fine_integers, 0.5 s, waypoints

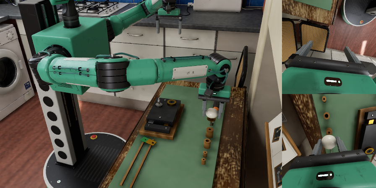R 728 -140 870, -1 1 -100, -100 -4 1, 47. L 418 368 1021, 0 0 -100, -100 -5 0, 110. Base. Camera 786 -1013 1469, -32 80 -51, 94 35 -5
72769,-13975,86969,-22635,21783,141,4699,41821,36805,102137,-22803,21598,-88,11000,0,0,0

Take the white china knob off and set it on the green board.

72647,-14210,86182,-22640,21784,7,3701,41815,36813,102137,-22803,21598,-89,11000,-6,-1,-3
